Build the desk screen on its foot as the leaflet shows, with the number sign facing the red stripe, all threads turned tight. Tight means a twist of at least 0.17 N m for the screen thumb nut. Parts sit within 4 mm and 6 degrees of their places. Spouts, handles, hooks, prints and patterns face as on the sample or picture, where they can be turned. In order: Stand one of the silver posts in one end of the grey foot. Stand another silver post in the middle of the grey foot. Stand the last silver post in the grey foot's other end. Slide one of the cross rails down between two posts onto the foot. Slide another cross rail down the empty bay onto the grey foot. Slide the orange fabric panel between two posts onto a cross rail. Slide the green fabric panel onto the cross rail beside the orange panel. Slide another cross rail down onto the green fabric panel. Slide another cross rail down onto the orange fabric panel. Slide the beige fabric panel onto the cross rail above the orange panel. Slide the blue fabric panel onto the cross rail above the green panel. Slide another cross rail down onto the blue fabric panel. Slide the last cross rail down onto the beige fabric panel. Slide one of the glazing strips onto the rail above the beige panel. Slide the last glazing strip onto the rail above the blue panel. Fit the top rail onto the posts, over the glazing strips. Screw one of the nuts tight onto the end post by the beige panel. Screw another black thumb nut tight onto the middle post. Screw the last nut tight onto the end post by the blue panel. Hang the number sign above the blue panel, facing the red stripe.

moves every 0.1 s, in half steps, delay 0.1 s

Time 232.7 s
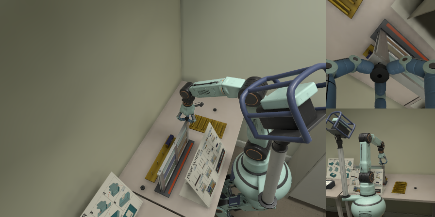C546 R522751466497600504472503404021t500481631i516509631m484509631e588654418

R500512500
R500512500
R500510500
R500510500
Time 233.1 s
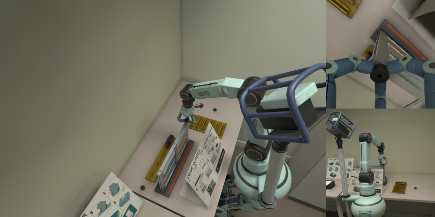C546 R522754466497600504472503404021t500481631i516508631m484509631e587655418

R500500500
hold
hold
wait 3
R499500504497506498500
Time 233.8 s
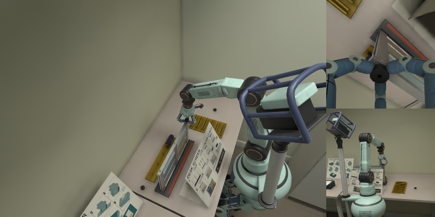C546 R522754466497600504472503404021t500481631i516508631m484509631e587655418

R499498504492518497500
R499498504494540498500
R499500504498564499500m508492494
R500500503500586500500
